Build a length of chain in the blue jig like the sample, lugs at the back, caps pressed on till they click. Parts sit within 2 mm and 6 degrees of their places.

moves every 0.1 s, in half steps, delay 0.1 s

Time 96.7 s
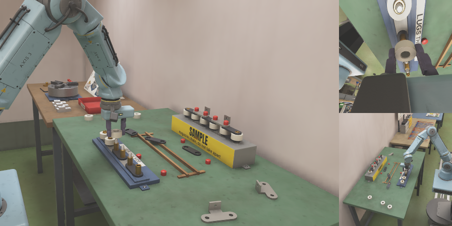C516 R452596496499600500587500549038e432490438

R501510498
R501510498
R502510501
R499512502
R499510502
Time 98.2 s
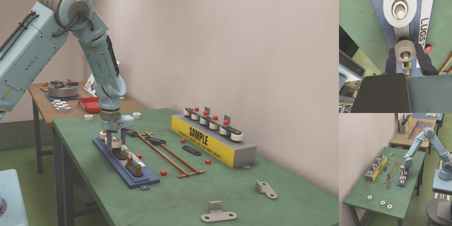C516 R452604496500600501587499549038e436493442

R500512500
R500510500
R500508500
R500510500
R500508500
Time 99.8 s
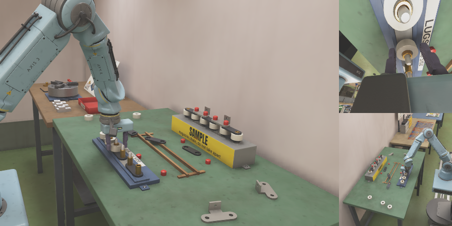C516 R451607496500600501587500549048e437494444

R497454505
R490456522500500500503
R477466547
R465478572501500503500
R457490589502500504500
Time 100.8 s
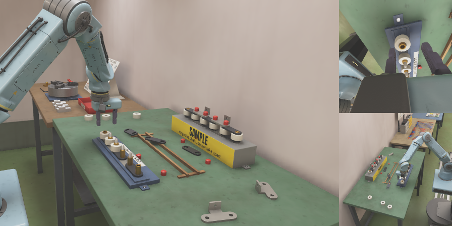C516 R435597530498600504587500549051e431498459

R451506599503500502500
R451506599505500503500
R452508597
R452508597503500502500
R453508600505500503500
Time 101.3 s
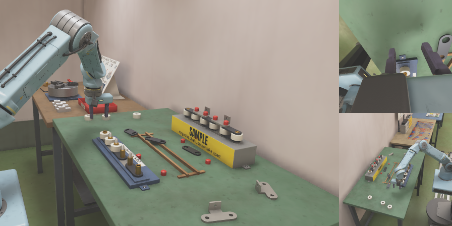C516 R422599557496600507587500549051e427510478

R453506600
R454506598504500500500
R454510594506500501500
R459512585
R464516576503500502500
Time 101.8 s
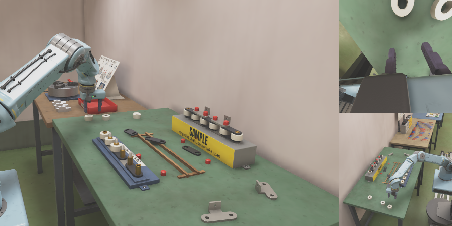C516 R409601584494599511587500550051e416527497

R469522565
R477526551
R486524531
R495520513
hold
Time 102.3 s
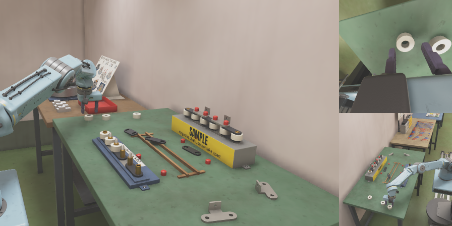C516 R402607597493599511587500550051e403547510

hold
R500500500
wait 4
R500506500
R500514500
R502524501
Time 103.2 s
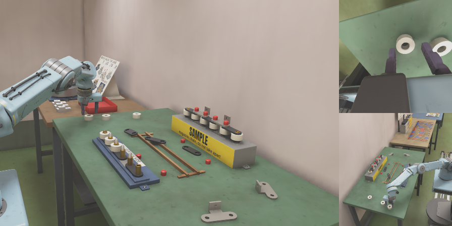C516 R402609597493599512587500550051e403548510

R502526501502500501500
R500522500
R500514500
R500508500
hold
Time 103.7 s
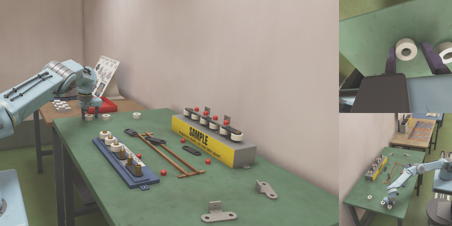C516 R402614597493599512587500550051e404550510

hold
R498498499500500500460
R500500500500500500460
R500500500500500500460
R500500500500500500460
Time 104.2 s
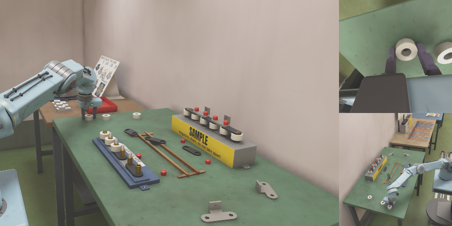C516 R403614597493599513587500550039e404550510

hold
hold
hold
hold
R500488500
R503476495
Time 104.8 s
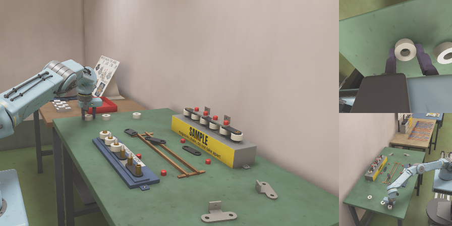C516 R402614597493599512587500550038e404550510

R512464475
R523460453
R534464434e559414447
R539472418e567414437
R544478410
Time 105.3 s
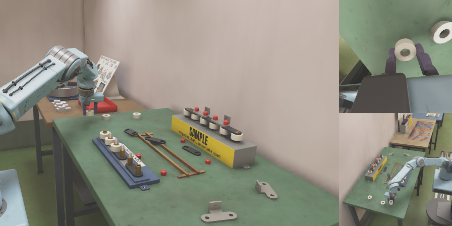C516 R407606588493599513587500550038e413535502

R545480408
R546484406498500499500
R547486405
R547486405
R550484404
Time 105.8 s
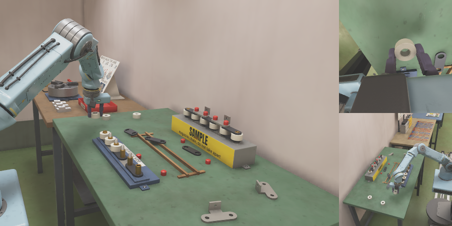C516 R419601563493599513587500549038e426514482

R548484407
R549484406
R549484406
R546484406
R547484405
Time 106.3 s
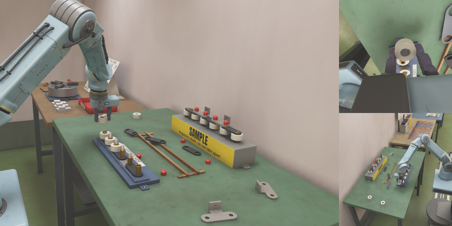C516 R433596536493599513587500549038e433501461

R548484403e513470419
R549484406e510474420
R548486407e502474425
R548486407498502499500e499476427
R548486407
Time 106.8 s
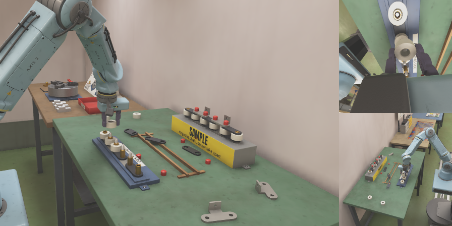C516 R446592510493599513587500549038e435492439

R547490409
R543496414
R535506428
R527516446
R516524470
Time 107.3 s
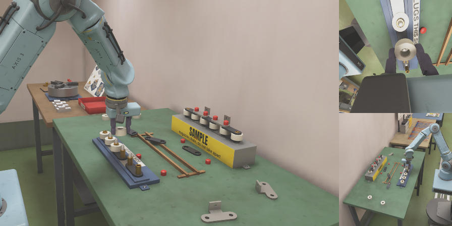C516 R457590486493599512587500549038e434488422

R507524488
R500514500
R499504502
hold
hold
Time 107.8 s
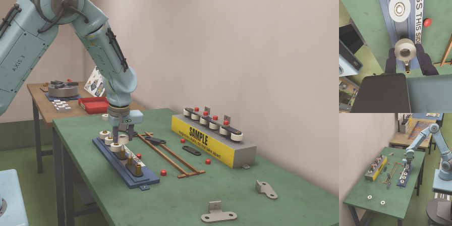C516 R459594482493599512587500549038e437489421

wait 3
R500502500
R502504501502500501500
R503508499
R501510498502500501500
R500510500502500501500
R500510500
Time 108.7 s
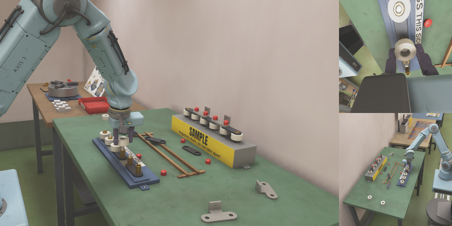C516 R460596482492599513587500549038e438490421

R500512500
R500512500
R500510500
R500510500
R500510500
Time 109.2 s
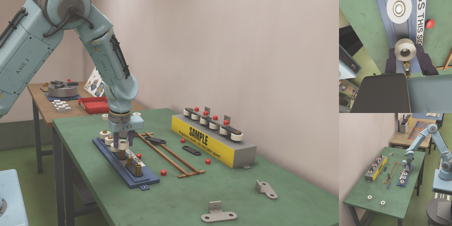C516 R460599482492599514587500549038e440491422

R500512500
R500512500
R500510500
R500510500
R500510500
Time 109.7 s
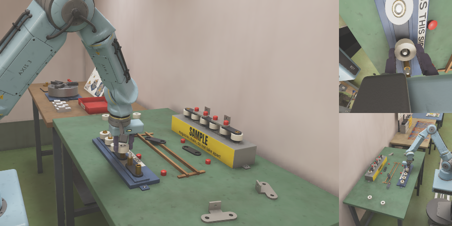C516 R460602482492599514587500549038e441493423

R500512500
R500512500
R500510500
R500510500
R500510500
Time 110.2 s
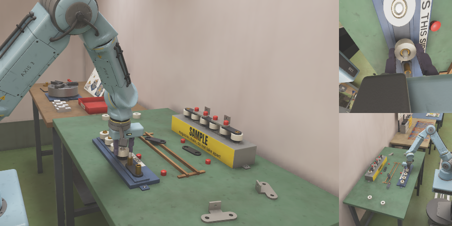C516 R460605482492599513587500549038e443494424

R500510500
R500508500
hold
hold
R500502500500500500515
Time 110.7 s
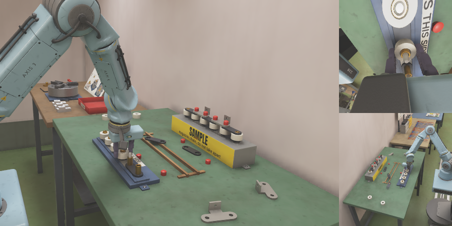C516 R460607482492599513587500549038e444495425

R500502500500500500510
hold
hold
hold
R498498499
R495496497
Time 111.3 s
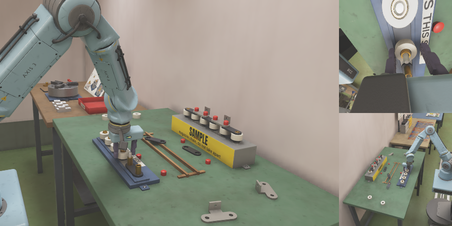C516 R460608482492599513587500549048e444495425

R497488498
R498478499
R500464500
R498450503500500500503
R493452524
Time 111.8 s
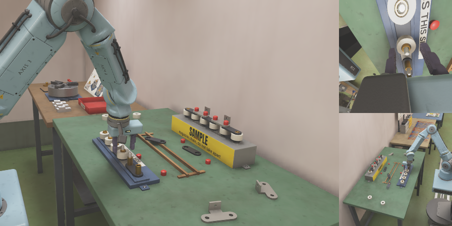C516 R459601482492599514587500549048e441493423

R485460549501502503500
R476476576501504503500
R470488591502506501500
R468498602503506502500
R469502600503506502500
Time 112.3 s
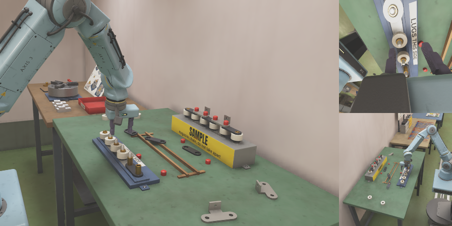C516 R453594500492599515589501546051e438491430

R468504602503506502500
R468504602504506500500
R468504602504506500500
R469504600503506502500e499532569
R469504600503508502500e496536570
